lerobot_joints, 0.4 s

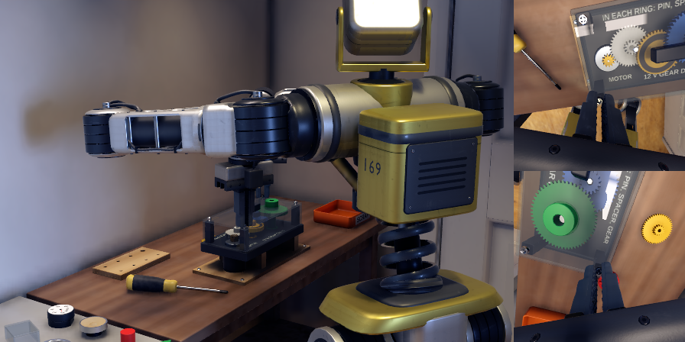R joints 84 10 -88 68 -96 89 88, 515 -22 126, 0 0 -100, 50 87 0, 8. L joints 82 39 -90 124 -98 90 -88, 337 111 127, 0 1 -100, 12 -99 -1, 8. Torso joints 379. Base. Camera -1038 776 600, 87 -44 -24, -45 -89 0
{"right_j1.pos": 84.0, "right_j2.pos": 9.9, "right_j3.pos": -87.8, "right_j4.pos": 67.7, "right_j5.pos": -95.9, "right_j6.pos": 89.1, "right_j7.pos": 87.7, "right_grip.pos": 7, "left_j1.pos": 82.4, "left_j2.pos": 39.3, "left_j3.pos": -89.8, "left_j4.pos": 124.0, "left_j5.pos": -97.6, "left_j6.pos": 89.8, "left_j7.pos": -88.4, "left_grip.pos": 7, "t1.pos": 379.1, "forward.pos": 0.0, "left.pos": 0.0, "turn_left.pos": 0.0}

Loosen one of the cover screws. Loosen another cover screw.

{"right_j1.pos": 84.9, "right_j2.pos": 10.1, "right_j3.pos": -89.1, "right_j4.pos": 68.0, "right_j5.pos": -94.8, "right_j6.pos": 88.2, "right_j7.pos": 32.6, "right_grip.pos": 0, "left_j1.pos": 80.2, "left_j2.pos": 39.2, "left_j3.pos": -87.2, "left_j4.pos": 123.8, "left_j5.pos": -98.0, "left_j6.pos": 91.7, "left_j7.pos": -33.7, "left_grip.pos": 0, "t1.pos": 378.1, "forward.pos": 0.0, "left.pos": 0.0, "turn_left.pos": 0.0}
